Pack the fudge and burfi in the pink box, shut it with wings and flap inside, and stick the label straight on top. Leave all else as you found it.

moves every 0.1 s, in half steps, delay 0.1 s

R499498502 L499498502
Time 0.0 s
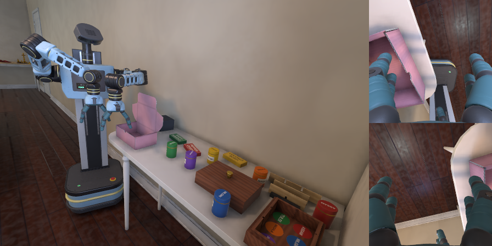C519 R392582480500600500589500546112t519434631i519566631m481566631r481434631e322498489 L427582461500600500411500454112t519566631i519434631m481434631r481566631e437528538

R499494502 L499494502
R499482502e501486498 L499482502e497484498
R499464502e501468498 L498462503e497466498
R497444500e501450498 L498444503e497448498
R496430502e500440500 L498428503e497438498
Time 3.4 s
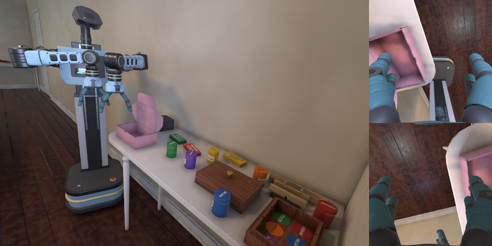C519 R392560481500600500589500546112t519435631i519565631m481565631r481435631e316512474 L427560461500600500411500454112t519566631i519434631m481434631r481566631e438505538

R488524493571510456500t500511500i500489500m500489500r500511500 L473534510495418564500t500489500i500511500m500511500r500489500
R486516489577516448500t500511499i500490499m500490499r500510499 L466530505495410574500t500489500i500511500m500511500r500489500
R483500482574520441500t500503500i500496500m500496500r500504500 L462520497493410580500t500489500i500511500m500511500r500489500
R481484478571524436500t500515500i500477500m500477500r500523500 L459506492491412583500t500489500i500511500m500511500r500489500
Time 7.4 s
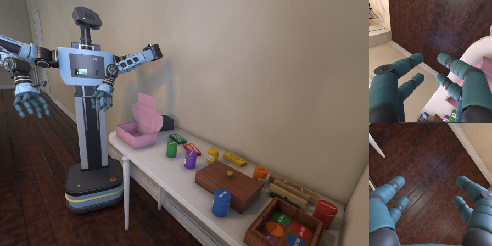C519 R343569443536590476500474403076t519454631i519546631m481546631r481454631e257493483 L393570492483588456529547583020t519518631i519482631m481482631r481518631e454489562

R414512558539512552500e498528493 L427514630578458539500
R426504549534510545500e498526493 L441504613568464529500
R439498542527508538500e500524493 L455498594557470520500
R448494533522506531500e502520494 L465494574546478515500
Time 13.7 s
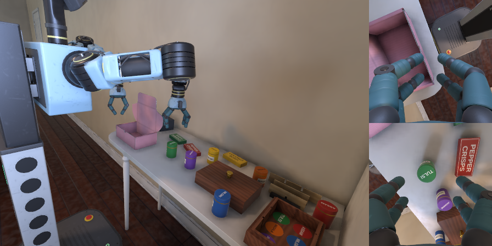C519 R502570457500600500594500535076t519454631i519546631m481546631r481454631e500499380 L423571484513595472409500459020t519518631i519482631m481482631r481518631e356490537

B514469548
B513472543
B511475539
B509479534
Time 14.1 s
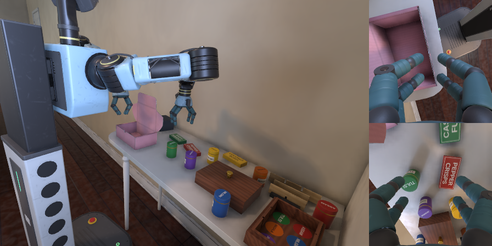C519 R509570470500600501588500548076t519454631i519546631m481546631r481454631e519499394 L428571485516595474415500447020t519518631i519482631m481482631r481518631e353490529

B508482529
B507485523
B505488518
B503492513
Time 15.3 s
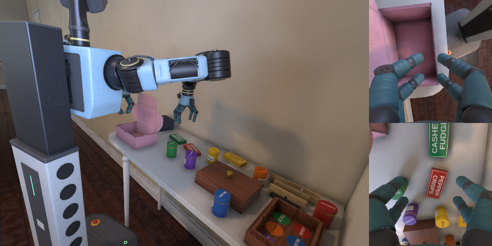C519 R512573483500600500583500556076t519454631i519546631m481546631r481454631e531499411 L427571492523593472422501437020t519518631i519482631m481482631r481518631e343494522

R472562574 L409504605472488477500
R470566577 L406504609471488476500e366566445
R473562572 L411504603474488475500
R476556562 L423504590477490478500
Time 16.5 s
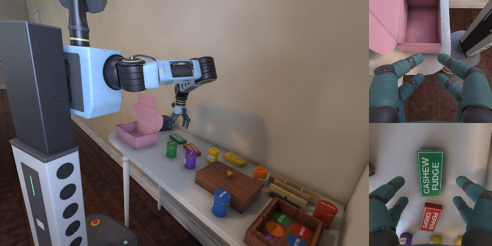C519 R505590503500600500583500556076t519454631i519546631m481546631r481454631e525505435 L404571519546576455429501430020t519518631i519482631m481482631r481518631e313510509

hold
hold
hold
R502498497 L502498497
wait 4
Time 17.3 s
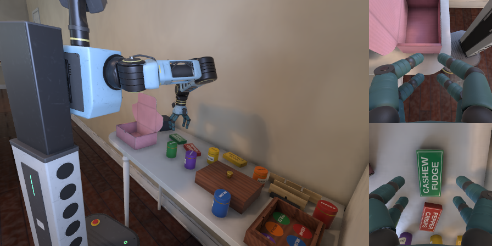C519 R505590503500600500583500556076t519454631i519546631m481546631r481454631e525505435 L404571519546577455429500430020t519518631i519482631m481482631r481518631e314509509

R500522497e496504509
R500544497
R500562497
R500568497
R500564497
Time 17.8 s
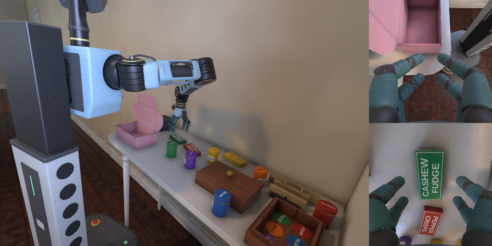C519 R505595503500600500583500556076t519454631i519546631m481546631r481454631e524507437 L404571519546577455429500430020t519518631i519482631m481482631r481518631e314509509

R500558497502500501500
R501550498
R500542497
R500530497
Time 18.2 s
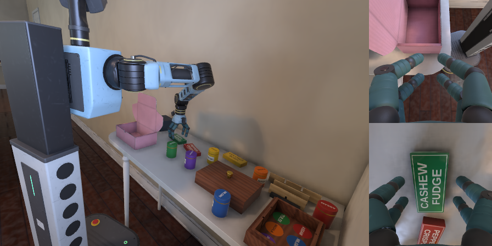C519 R505605503500600500583500556076t519454631i519546631m481546631r481454631e523512439 L404571519546577455429500430020t519518631i519482631m481482631r481518631e314509509

hold
hold
hold
hold
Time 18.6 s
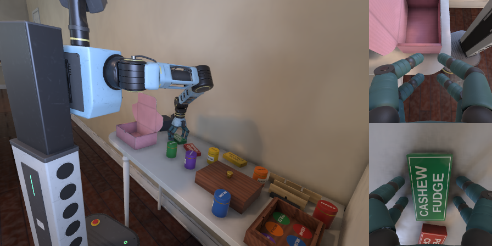C519 R505609503500600500583500556076t519454631i519546631m481546631r481454631e523514439 L404571519546577455429500430020t519518631i519482631m481482631r481518631e314509509

Rt500504500i500495500m500495500r500505500
hold
Rt500504500i500495500m500495500r500505500
Rt500504500i500495500m500495500r500505500
Rt500504500i500495500m500495500r500505500
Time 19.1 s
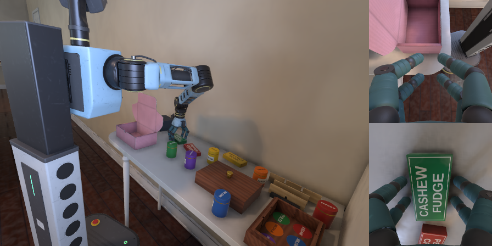C519 R505609503500600500583500556067t519458631i519541631m481541631r481459631e523514439 L404571519546577455429500430020t519518631i519482631m481482631r481518631e314509509

Rt500505500i500495500m500495500r500505500
Rt500505500i500495500m500495500r500505500
Rt500505500i500495500m500495500r500505500
Rt500505500i500495500m500495500r500505500
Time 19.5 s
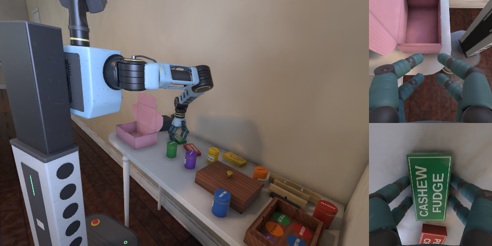C519 R505609503500600500583500556056t519464631i519536631m481536631r481464631e523514439 L404571519546577455429500430020t519518631i519482631m481482631r481518631e314509509

Rt500505500i500495500m500495500r500505500
Rt500502500
Rt500506499i500490499m500490499r500509499
Rt500509498i500484497m500484497r500515497
Rt500510498r500516497
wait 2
R499472494e502482497 Le503502502
R501444488500498500500e508468486
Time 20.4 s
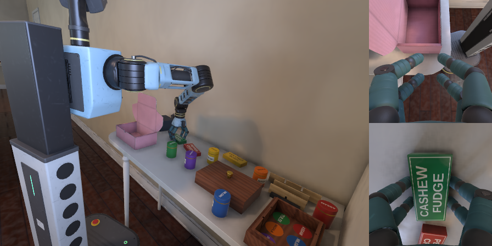C519 R505609503500600500583500556049t519468631i519532631m481532631r481467631e523514439 L404571519546577455429500430020t519518631i519482631m481482631r481518631e314509509

R503412472500494500500e519450462
R506390455500490500500e527442438
R509376432500484500500e532442414
R510370413500478500500e533448392
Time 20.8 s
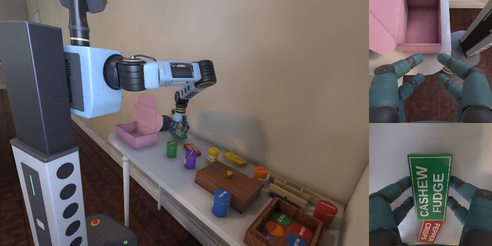C519 R506598500500600500582500558049t519468631i519532631m481532631r481468631e525507434 L404571519546576454429500430020t519518631i519482631m481482631r481518631e314510509

R505368399500472500500e529456377
R495368394498464499500e522466377
R471370396497454500500e513474390
R447372403497446500500e504478411
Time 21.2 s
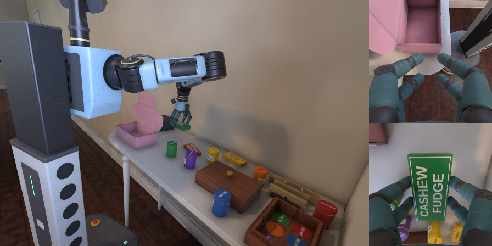C519 R507579486500600502573499568049t519468631i519532631m481532631r481468631e530500416 L405571519546576454429500430020t519518631i519482631m481482631r481518631e314510509

R421378416497436500500e497476440
R398386429497428500500e493470472
R379398442498422499500e486456505
R365410454498418499500
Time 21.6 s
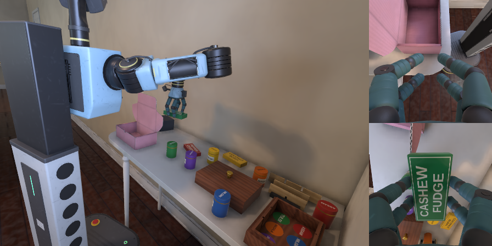C519 R497560473500600502549499587049t519468631i519532631m481532631r481468631e531496404 L405571519546576454429500430020t519518631i519482631m481482631r481518631e314510509

R351430469498418499500
R343450483496418499500
R339482502497422500500e445434626
R340512523497428500500e433446647
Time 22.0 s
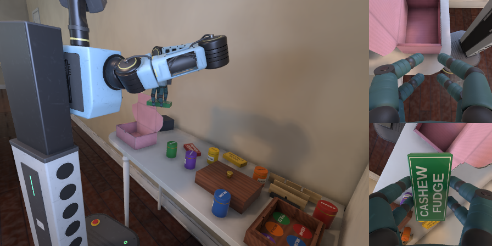C519 R476548468501600501509499600049t519468631i519532631m481532631r481468631e527487412 L405571519546577455429500430020t519518631i519482631m481482631r481518631e314510509

R350548543498432503500e423472657
R367576558498436503500e417500658
R387600571499440504500e417528648
R407614578500442503500e421548633
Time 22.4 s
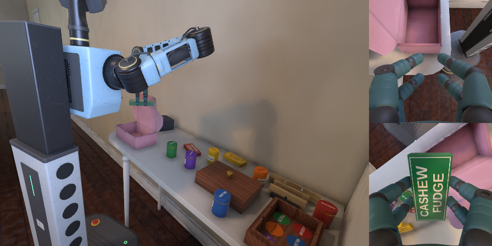C519 R453552473502600500472501596049t519468631i519532631m481532631r481468631e516481435 L404571519546577455429500430020t519518631i519482631m481482631r481518631e314510509

R424620578502446504500e428562613
R439618574503450502500
R454606565503456502500
R466590555503464502500
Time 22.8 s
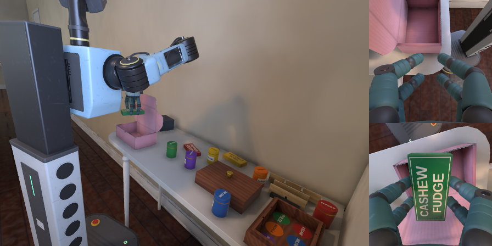C519 R439572487501600499444501583049t519468631i519532631m481532631r481468631e502491457 L404571519546577455429500430020t519518631i519482631m481482631r481518631e314509509

R475574544502470501500
R482558534502478501500
R489538522
R494520511502492501500
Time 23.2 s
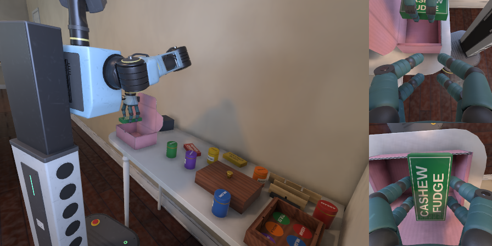C519 R435583494501600499431501573049t519468631i519532631m481532631r481468631e497498462 L404571519546577455429500430020t519518631i519482631m481482631r481518631e314509509

hold
hold
hold
hold
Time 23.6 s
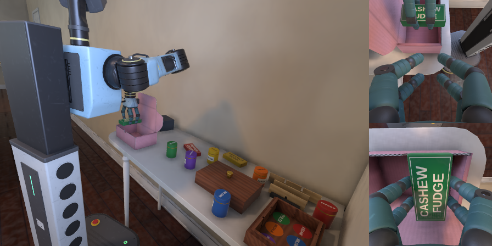C519 R435585495500600500430500571049t519468631i519532631m481532631r481468631e497499462 L404571519546576455429500430020t519518631i519482631m481482631r481518631e314509509

R510512507
R519526514
R522544517
R519558514502500501500e498526506
R512570507
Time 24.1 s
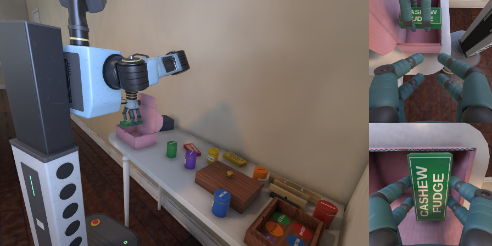C519 R437588497500600500430500571049t519468631i519532631m481532631r481468631e497501463 L404571519546576455429500430020t519518631i519482631m481482631r481518631e314509509

R506576502
R503574500
R501566498
R502556497
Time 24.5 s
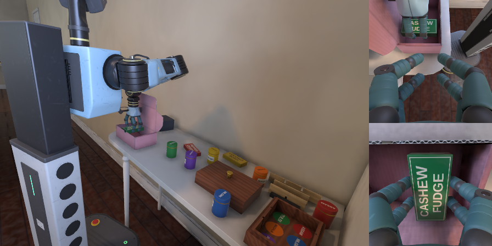C519 R438599498500600500430500571049t519468631i519532631m481532631r481468631e496507464 L404571519546576455429500430020t519518631i519482631m481482631r481518631e314510509

R501544496
R502530497
hold
hold
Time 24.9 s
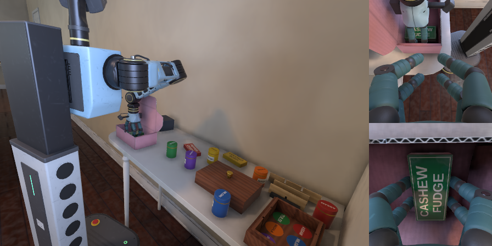C519 R438607498500600500430500571049t519468631i519532631m481532631r481468631e495512465 L404571519546577455429500430020t519518631i519482631m481482631r481518631e314510509

R500500497
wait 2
Rt500504500i500492499m500492499r500507499
Rt500501500i500501500m500500499r500501500
Rt500498500i500502500m500502500r500498500
Rt500496500i500504500m500504500r500496500
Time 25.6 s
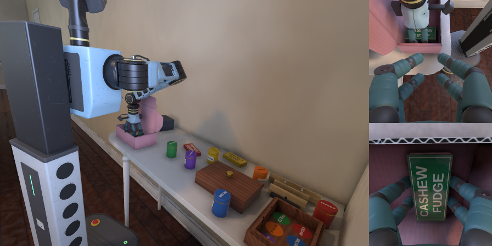C519 R438608498500600500430500571050t519467631i519533631m481533631r481467631e495512465 L404571519546576455429500430020t519518631i519482631m481482631r481518631e314510509

Rt500490500i500510500m500510500r500490500
Rt500478500i500522500m500522500r500478500
Rt500480500i500520500m500520500r500479500
Rm500514499r500486499
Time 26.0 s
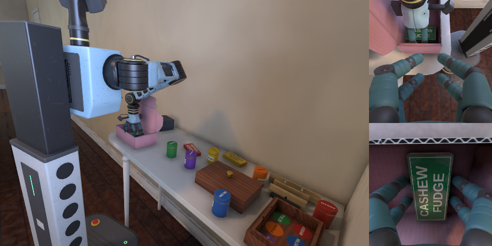C519 R438608498500600500430500571082t519450632i519548632m481548632r481452632e495512465 L404571519546576455429500430020t519518631i519482631m481482631r481518631e314510509

Rm500509499
Rm500506499r500498500
R502488497
R504466495
